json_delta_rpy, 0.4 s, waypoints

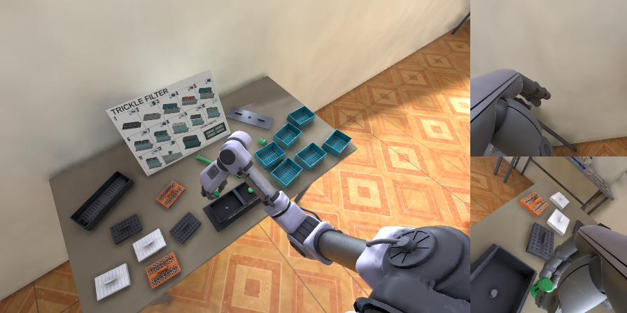R 465 -216 870, 1 0 -100, 18 98 0, 13, tips 14 32 124, 22 61 125, 5 59 125, -12 42 56, -28 40 51. L 502 408 1070, 29 21 -93, -91 -25 -34, 96, tips 15 12 123, 26 -105 124, 5 -106 125, -16 -106 122, -40 -102 103. Base. Head -46 57. Camera 208 -50 1577, 38 -39 -84, -72 -70 0

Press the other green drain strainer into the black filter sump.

{"right": {"position": {"x": -45.7, "y": -4.4, "z": -32.3}, "rotation": {"roll": 0.4, "pitch": 0.3, "yaw": 0.5}, "grip": 0.00, "thumb": {"thumb_x": 4.0, "thumb_y": 25.0, "thumb_z": -10.0}, "index": {"index_x": -1.0, "index_y": -14.0, "index_z": -6.0}, "middle": {"middle_x": 0.0, "middle_y": -13.0, "middle_z": -7.0}, "ring": {"ring_x": 0.0, "ring_y": 1.3, "ring_z": -0.4}, "little": {"little_x": 0.2, "little_y": 0.2, "little_z": -0.1}}, "left": {"position": {"x": 0.0, "y": 0.3, "z": -0.2}, "rotation": {"roll": 0.1, "pitch": 0.0, "yaw": 0.1}}, "base": {"forward": 0.0, "left": 0.2, "turn_left": 0.0}}
